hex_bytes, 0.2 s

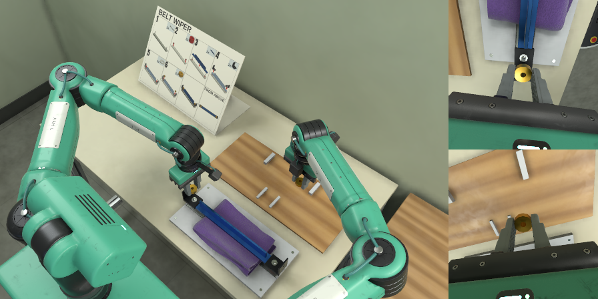R 207 1021 685, 1 100 1, 67 0 -74, 25. L -106 1033 673, 0 100 0, -73 0 -68, 25. Base. Camera 1131, -1 79 62, 100 1 0

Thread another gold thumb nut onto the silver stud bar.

6048DF7CC7FD801477FFF800800800800800800FFF800800800
